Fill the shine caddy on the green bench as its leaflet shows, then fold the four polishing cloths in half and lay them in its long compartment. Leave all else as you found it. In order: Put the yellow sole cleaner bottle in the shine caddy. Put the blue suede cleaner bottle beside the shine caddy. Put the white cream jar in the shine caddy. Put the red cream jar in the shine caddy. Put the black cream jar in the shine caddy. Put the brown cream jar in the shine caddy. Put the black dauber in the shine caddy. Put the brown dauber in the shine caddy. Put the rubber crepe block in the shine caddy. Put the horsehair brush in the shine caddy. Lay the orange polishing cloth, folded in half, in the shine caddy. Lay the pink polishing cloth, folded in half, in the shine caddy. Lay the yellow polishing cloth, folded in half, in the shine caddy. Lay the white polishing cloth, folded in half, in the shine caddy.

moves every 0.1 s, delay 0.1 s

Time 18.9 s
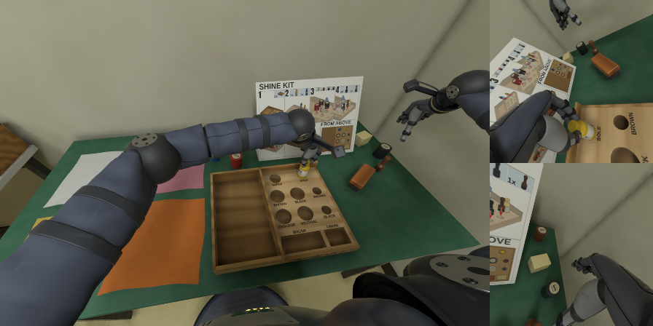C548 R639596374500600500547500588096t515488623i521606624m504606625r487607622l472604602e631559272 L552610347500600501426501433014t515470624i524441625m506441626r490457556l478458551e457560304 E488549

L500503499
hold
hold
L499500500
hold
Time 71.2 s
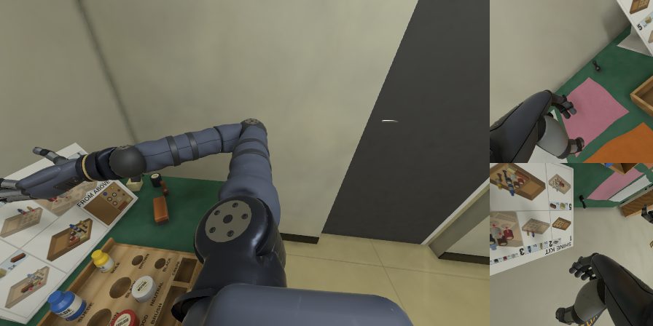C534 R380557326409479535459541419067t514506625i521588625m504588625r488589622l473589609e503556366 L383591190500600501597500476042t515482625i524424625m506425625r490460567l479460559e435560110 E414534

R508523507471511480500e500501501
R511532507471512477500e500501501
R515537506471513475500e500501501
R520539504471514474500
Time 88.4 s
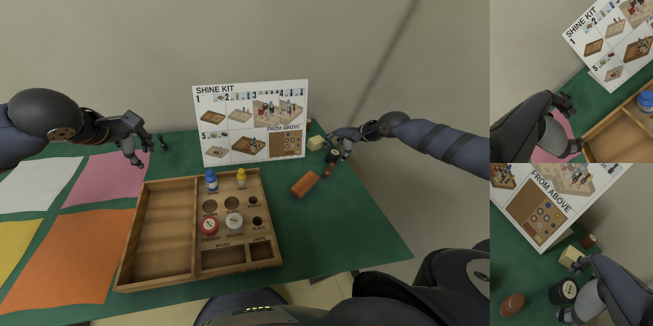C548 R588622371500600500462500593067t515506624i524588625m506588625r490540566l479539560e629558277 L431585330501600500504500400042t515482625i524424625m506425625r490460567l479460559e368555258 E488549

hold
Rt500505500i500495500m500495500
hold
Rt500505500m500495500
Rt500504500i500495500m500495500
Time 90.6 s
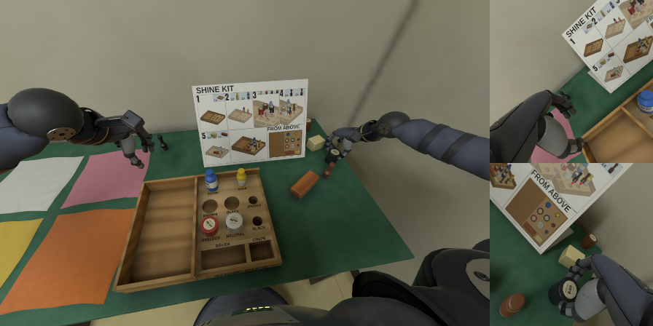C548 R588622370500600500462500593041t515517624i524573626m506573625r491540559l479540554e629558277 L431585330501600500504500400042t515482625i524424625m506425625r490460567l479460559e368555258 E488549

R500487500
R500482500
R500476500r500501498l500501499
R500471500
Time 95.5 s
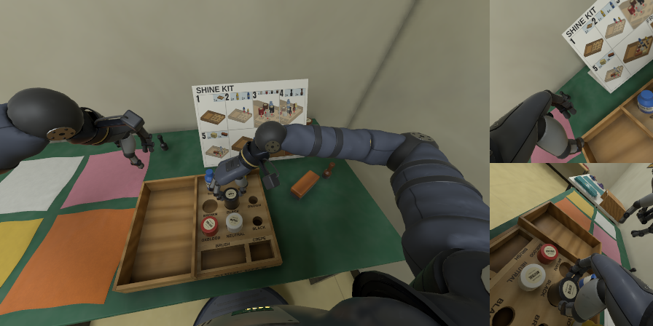C548 R488613318500600500401500488041t515517624i524573626m506573625r490543556l478542551e591570317 L431585330501600500504500400042t515482625i524424625m506425625r490460567l479460559e368555259 E488549

R500504500
R500503500
R500502500
R500502500
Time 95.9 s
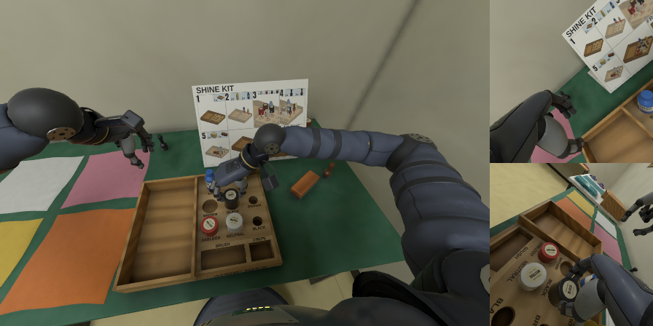C548 R488615318500600500401500488041t515517624i524573626m506573625r490543556l478542551e590571317 L431585330501600500504500400042t515482625i524424625m506425625r490460567l479460559e368555259 E488549

hold
hold
Rt500515497m500493499
hold
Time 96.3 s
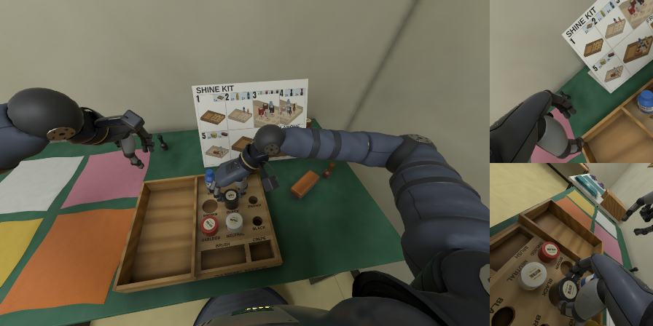C548 R488616318500600500401500488041t515517624i524573626m506573625r490543556l478542551e590572317 L431585330501600500504500400042t515482625i524424625m506425625r490460567l479460559e368555259 E488549

hold
R500501500
R500503500
R500505499
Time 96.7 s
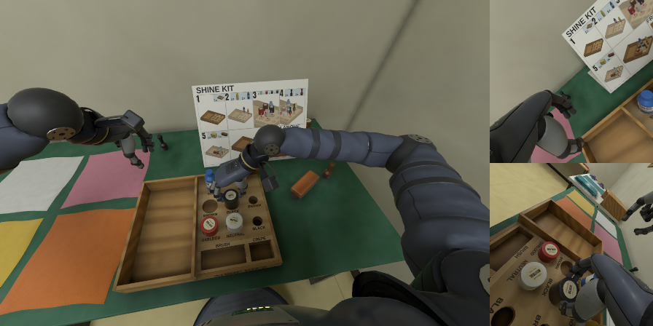C548 R488616318500600500401500488041t514518624i524573626m506574626r490543556l478542551e591572317 L431585330501600500504500400042t515482625i524424625m506425625r490460567l479460559e368555259 E488549

R500506499
R500506500
R501506500
R501505500
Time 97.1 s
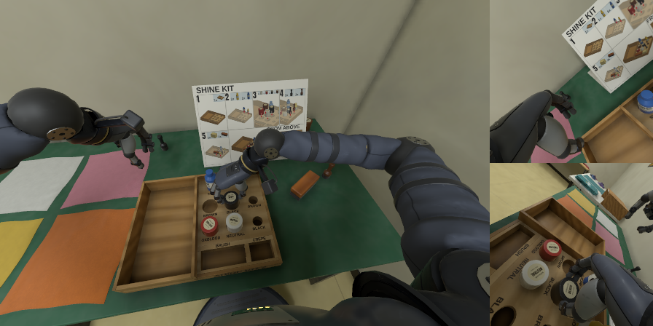C548 R488619318500600500401500488041t514518624i524573626m506574626r490543556l478542551e591573317 L431585330501600500504500400042t515482625i524424625m506425625r490460567l479460559e368555259 E488549

R500504500
hold
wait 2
Rt501507499i500496499m500496499
Rt500501500i500500501m500499500
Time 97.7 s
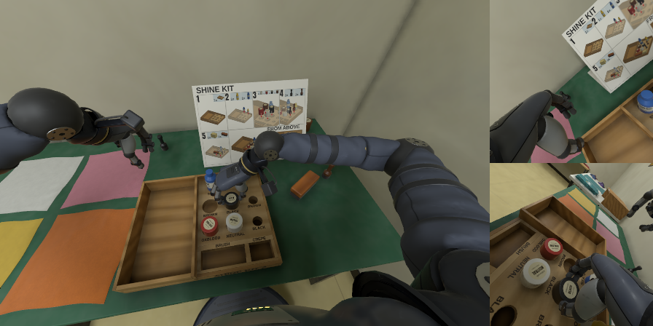C548 R488620318500600500401500488041t514517624i524573626m506573626r490543556l478542551e591574317 L431585330501600500504500400042t515482625i524424625m506425625r490460567l479460559e368555259 E488549

Rt500499500i500502500m500502500
Rt500498500i500503500m500503500
Rt500497500i500504500m500504500
Rt500493500i500509500m500508500r500499502l500499502
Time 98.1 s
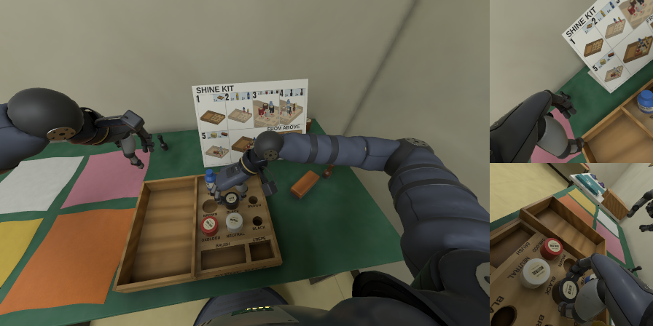C548 R488620318500600500401500488046t514515624i524575626m506576626r490543556l478542551e591574316 L431585330501600500504500400042t515482625i524424625m506425625r490460567l479460559e368555259 E488549

Rt500495500r500496503l500499504
Rt501498500i500505499r500499505l500499503
Rr500499503l501498503
Rr500501505l501498503
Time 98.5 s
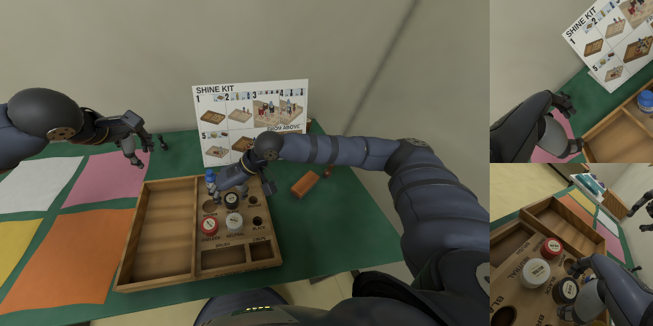C548 R488620318500600500401500488058t514510624i524583626m506583626r490540559l478540555e591574316 L431585330501600500504500400042t515482625i524424625m506425625r490460567l479460559e368555259 E488549

Rl501499503
Rr500501503
Rr500500502l500500502
hold
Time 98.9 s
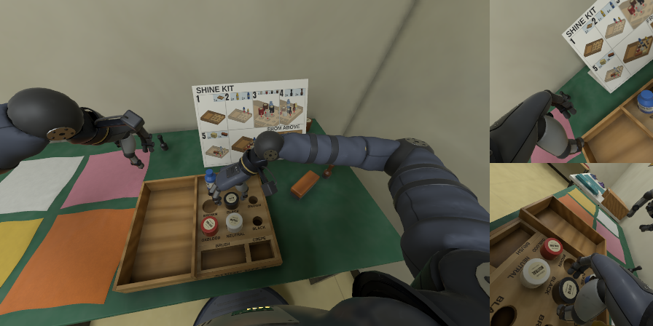C548 R488620318500600500401500488058t515510624i524583625m506583626r490541565l479539559e591574316 L431585330501600500504500400042t515482625i524424625m506425625r490460567l479460559e368555259 E488549

Rl500500501
R500498500r500499501
R500493500
R500487499
R501481499
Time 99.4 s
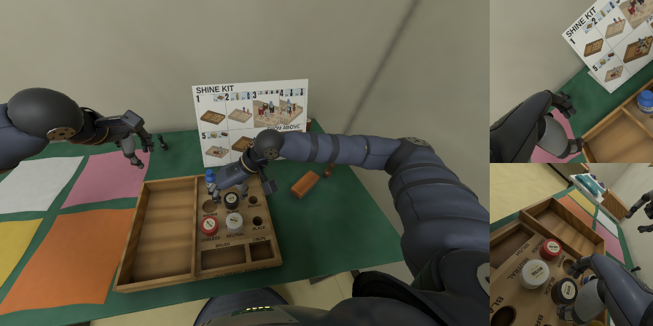C548 R488618318500600500401500488058t515510624i524583625m506583626r490540566l479539559e590573317 L431585330501600500504500400042t515482625i524424625m506425625r490460567l479460559e368555259 E488549

R501475500
R500470501
R503468501500501500500e502482503
R509469502500502501500e508480499
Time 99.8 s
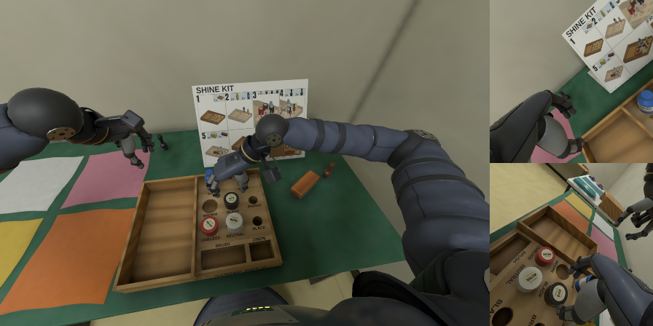C548 R488607318500600500401500488058t515510624i524583625m506583626r490540566l479539559e590569318 L431585330501600500504500400042t515482625i524424625m506425625r490460567l479460559e368555259 E488549

R520475504500505501500e520486491
R533485507500509502500e532492480
R541494509500511502500t500495500i500505500m500505499
R544497510500511502500
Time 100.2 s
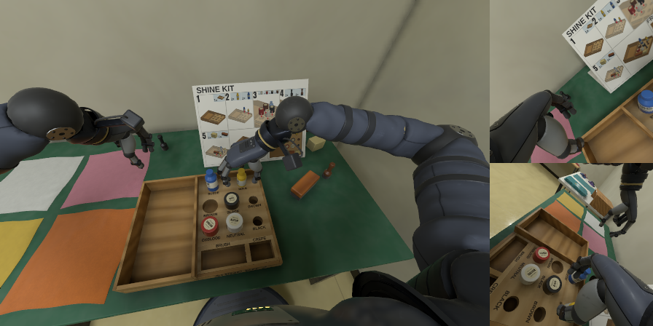C548 R501598321498600501400498500060t515509624i524584625m506584626r490540566l479539559e604562310 L431585330501600500504500400042t515482625i524424625m506425625r490460567l479460559e368555259 E488549

R544497510500511502500
R544497510501512502500
R543497510501512501500
R544497510500512501500
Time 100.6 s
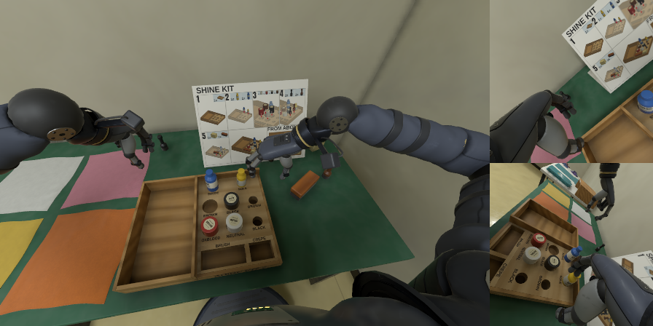C548 R518597324495600502401495516067t515506624i524588625m506588625r490540566l479539559e617561298 L431585330501600500504500400042t515482625i524424625m506425625r490460567l479460559e368555258 E488549

R544497510500512502500
R544498511500512502500
R542498513500511502500
R539499518501511502500
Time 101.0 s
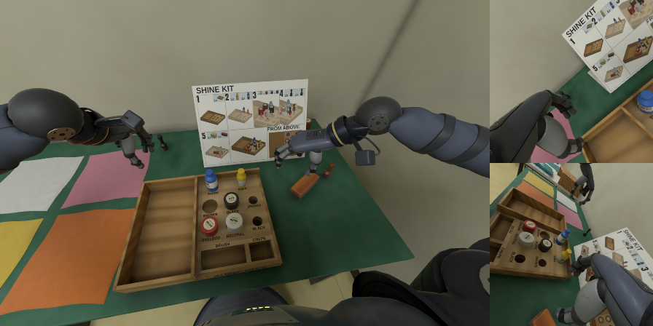C548 R536596329492600503406492533067t515506624i524588625m506588625r490540566l479539559e628556280 L431585330501600500504500400042t515482625i524424625m506425625r490460567l479460559e368555259 E488549

R536501524502511502500
R532503529502510502500
R531503532501510502500
R531503533501510502500
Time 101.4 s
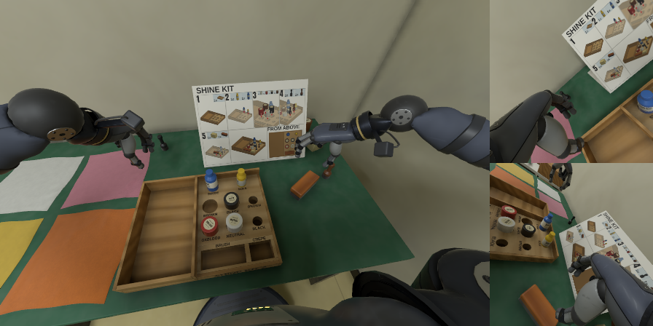C548 R551596340490599507412488547067t515506624i524588625m506588625r490540566l479539559e632553269 L431585330501600500504500400042t515482625i524424625m506425625r490460567l479460559e368555259 E488549

R530504533502510502500
R530504532503510502500
R530503532503510502500
R530503533502509502500
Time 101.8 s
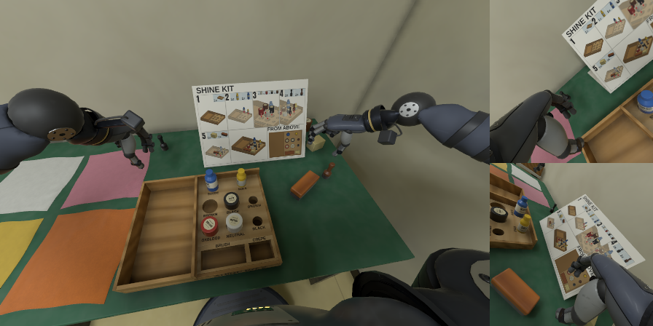C548 R565598354487599511421483559067t515506624i524588625m506588625r490540566l479539559e632553269 L431585330501600500504500400042t515482625i524424625m506425625r490460567l479460559e368555259 E488549

R530504533502509503500
R530504533502510503500
R529504532502510502500
R527503533502510502500
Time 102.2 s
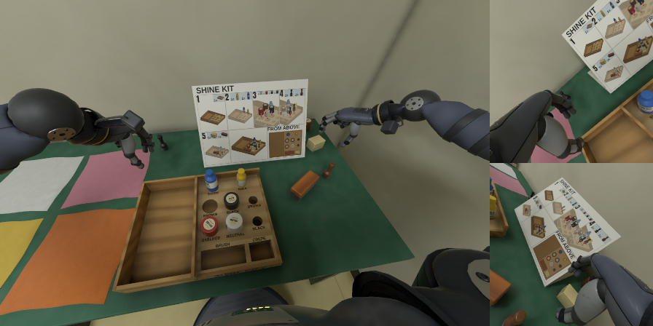C548 R579599370485598516432478570067t515506624i524588625m506588625r490540566l479539559e631555273 L431585330501600500504500400042t515482625i524424625m506425625r490460567l479460559e368555259 E488549

R520505535502508501500
R508507537502506501500e490507525
R498508540501504500500
R491507542
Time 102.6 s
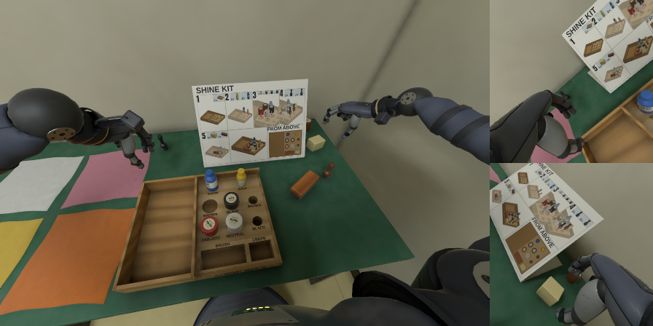C548 R584602386485597519440475576067t515506624i524588625m506588625r490540566l479539559e626558284 L431585330500600500504500400042t515482625i524424625m506425625r490460567l479460559e368555259 E488549

R488509542500502499500
R488509542501503500500
R488509542
R488509542500502500500
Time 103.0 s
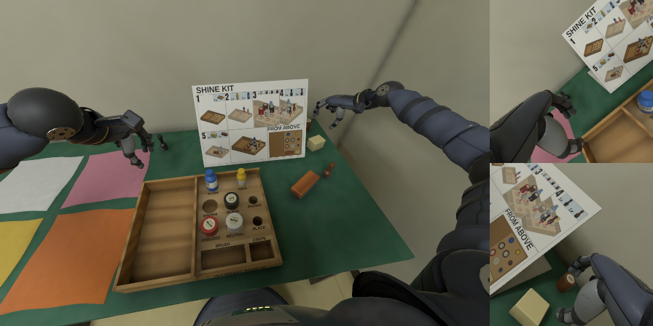C548 R580605402485597520442475577067t515506624i524588625m506588625r490540566l479539559e618562296 L431585330500600500504500400042t515482625i524424625m506425625r490460567l479460559e368555259 E488549

R488510542500502499500
R488512540501502499500
R490516532
R494522519
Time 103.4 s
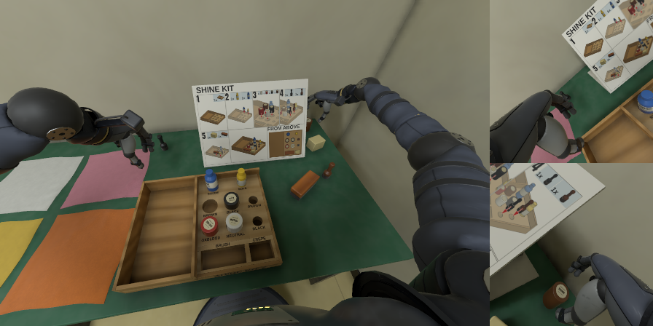C548 R575610420486597520443476579067t515506624i524588625m506588625r490540566l479539559e600566312 L431585330500600500504500400042t515482625i524424625m506425625r490460567l479460559e368555258 E488549

R498524510
R500524504500501500500
R500521501
R500515501
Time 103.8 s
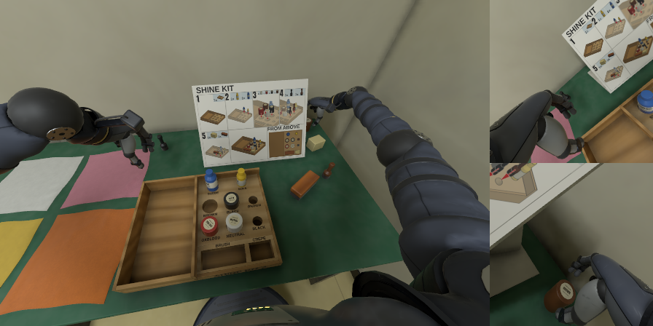C548 R574620423486597520444476579067t515506624i524588625m506588625r490540566l479539559e588570319 L431585330500600500504500400042t515482625i524424625m506425625r490460567l479460559e368555259 E488549

R499509501
hold
hold
hold
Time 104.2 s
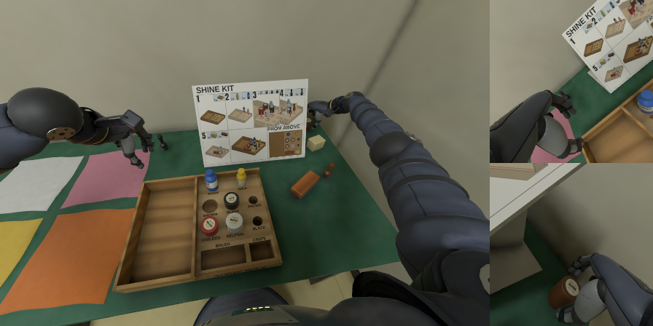C548 R574624424486597520444476579067t515506624i524588625m506588625r490540566l479539559e585571320 L431585330501600500504500400042t515482625i524424625m506425625r490460567l479460559e368555259 E488549

hold
R500500500t500505500i500495500m500496500
Rt500506500i500494500m500495500
Rt500506500i500494500m500495500
Rt500505500i500495500m500495500
Rt500504500i500495500m500495500
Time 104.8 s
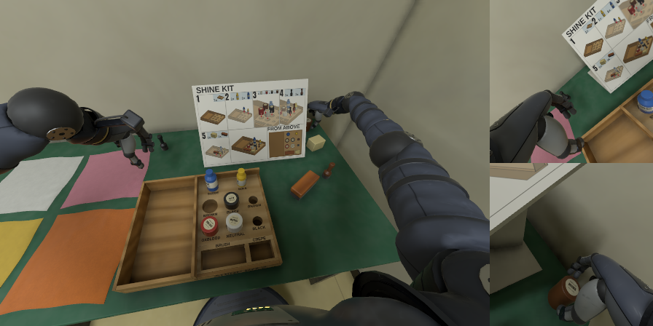C548 R574624424486597520444476579056t515511624i524582625m506583625r490540566l479539559e585571320 L431585330501600500504500400042t515482625i524424625m506425625r490460567l479460559e368555259 E488549

Rt500504500i500495500m500495500
Rt500504500i500495500m500495500
Rt500499500i500495500m500496500
Ri500495500m500496500
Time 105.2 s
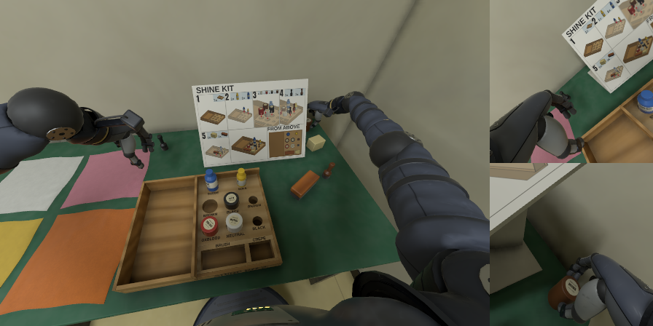C548 R574624424486597520444476579047t515515624i524576625m506577625r490540566l479539559e585571320 L431585330501600500504500400042t515482625i524424625m506425625r490460567l479460559e368555259 E488549

Ri500501500m500496500
Rm500496500
Ri500502500m500499500
Rt500506500i500496500m500499500
Rt500512499i499493499m500496499r500500497l501501498
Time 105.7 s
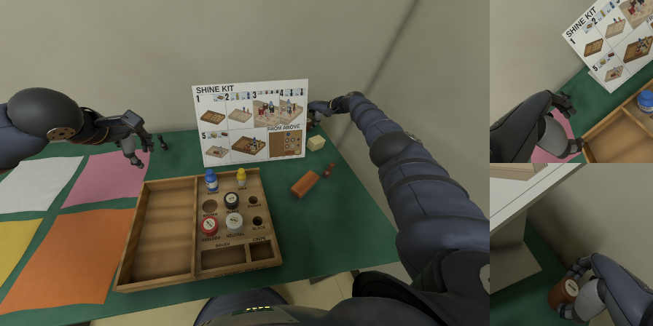C548 R574624424486597520444476579046t515513624i524575625m506573625r490540566l479539559e585571320 L431585330501600500504500400042t515482625i524424625m506425625r490460567l479460559e368555259 E488549

Rt501516498i499492499m500494498
Rm500493498r500500497l501500497
Rt501515498i499492499m500491498r500500497l500500498
Rl500500498
Rr500500497l500500498
R500499500r500500497l501501498
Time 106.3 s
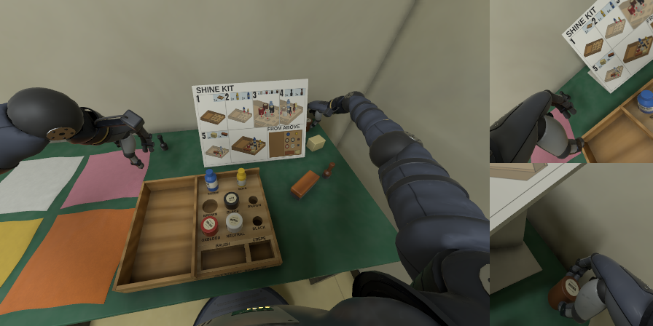C548 R574624424486597520444476579042t515516624i524572625m506573625r491540561l479539555e585571320 L431585330501600500504500400042t515482625i524424625m506425625r490460567l479460559e368555259 E488549

R500495499 L499500501
R500490499r500501497l500501498 L499500503
R501483498t500511498i500495499m500495498l500500498e513492496 L498501504
R501477498r499501498l500500498e515488494 L497501505500499500500
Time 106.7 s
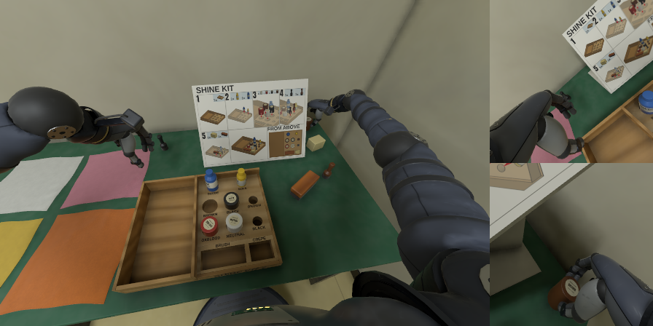C548 R574621424486597520444476579042t515515624i524572625m506572625r491541558l479541553e587571319 L431585331501600500504500400042t515482625i524424625m506425625r490460567l479460559e368555259 E488549

R501472496t501512498m500494498r499501499l500501499e518487492 L496502507
R502470492t501514498i499494499 L496502509500499500500
R507471482t501516498i499493499m499493498r500502499l500501499 L495502511500499500500
R510476472500499500500 L494502512500498500500
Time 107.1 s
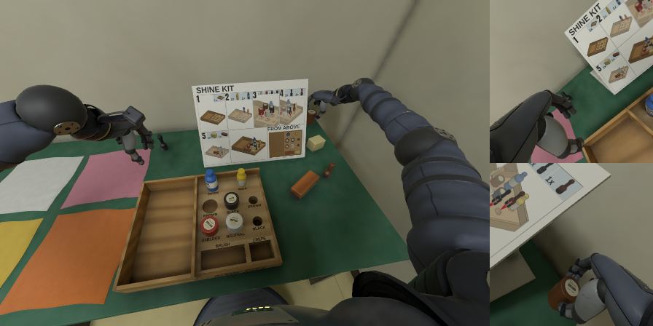C548 R575608419486597520444476579042t515515624i524572625m506572625r490542556l478542551e599565313 L429586335501600500505500400042t515482625i524424625m506425625r490460567l479460559e369556260 E488549

R513481463 L494502512
R514485459500499500500 L495502513
R515486458 L494503513501499500500
R514486458500498501500e532488462 L494503513501498500500e502498504
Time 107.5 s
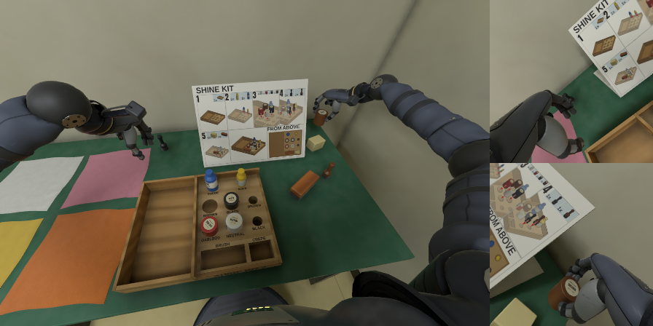C548 R580602405487597520443476579042t515515624i524572625m506572625r490543556l478542551e612563302 L427587341501600500507499400042t515482625i524424625m506425625r490460567l479460559e369556262 E488549

R514486458 L494503512
R512486458 L494501513500499500500
R503488460499498500500 L494503513500498501500
R493489463499497500500 L494503513
